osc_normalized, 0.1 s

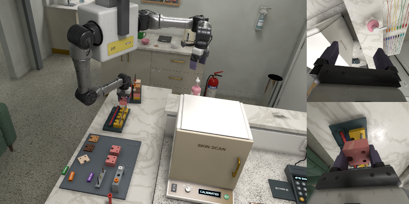R -1 116 136, 0 0 -100, 87 49 0, 54. L 485 209 560, 0 0 -100, 0 100 0, 94. Base. Camera 1034 -961 1134, -48 68 -56, 78 62 7

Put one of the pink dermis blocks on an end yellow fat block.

[0.000, 0.000, 0.000, 0.000, 0.000, 0.000, 0.05, 0.000, 0.000, 0.000, 0.000, 0.000, 0.000, -1.00, 0.000, 0.000, 0.000]
